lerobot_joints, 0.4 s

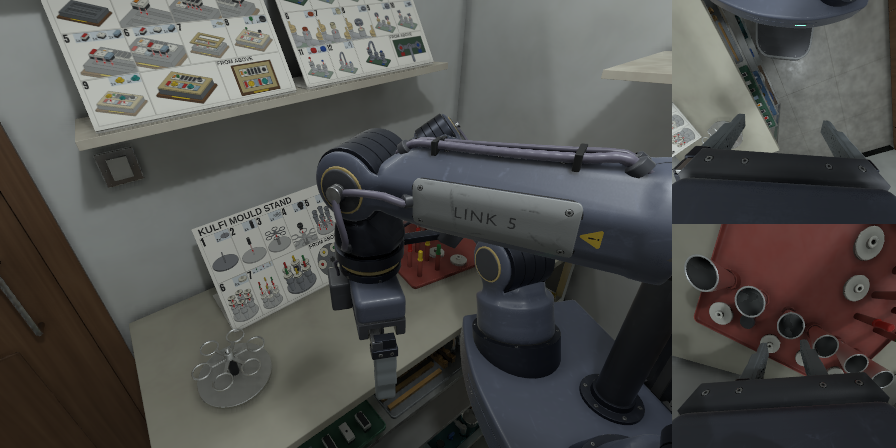R joints 77 43 -43 52 35 75 -73, 5 -781 135, 0 0 -100, 61 80 0, 45. L joints -41 20 0 86 -15 88 43, 377 24 376, 0 0 -100, 0 100 0, 110. Torso joints 586. Base. Camera 424 317 727, -5 -86 -51, -99 11 -9
{"right_j1.pos": 77.4, "right_j2.pos": 43.2, "right_j3.pos": -43.3, "right_j4.pos": 51.6, "right_j5.pos": 35.0, "right_j6.pos": 74.9, "right_j7.pos": -73.4, "right_grip.pos": 41, "left_j1.pos": -40.9, "left_j2.pos": 20.1, "left_j3.pos": -0.2, "left_j4.pos": 85.5, "left_j5.pos": -14.9, "left_j6.pos": 87.9, "left_j7.pos": 43.0, "left_grip.pos": 100, "t1.pos": 586.3, "forward.pos": 0.0, "left.pos": 0.0, "turn_left.pos": 0.0}

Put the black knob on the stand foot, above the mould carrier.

{"right_j1.pos": 94.1, "right_j2.pos": 59.8, "right_j3.pos": -38.7, "right_j4.pos": 23.2, "right_j5.pos": 40.0, "right_j6.pos": 82.4, "right_j7.pos": -69.6, "right_grip.pos": 41, "left_j1.pos": -40.8, "left_j2.pos": 20.1, "left_j3.pos": -0.2, "left_j4.pos": 85.5, "left_j5.pos": -15.0, "left_j6.pos": 87.8, "left_j7.pos": 42.9, "left_grip.pos": 100, "t1.pos": 586.4, "forward.pos": 0.0, "left.pos": 0.0, "turn_left.pos": 0.0}
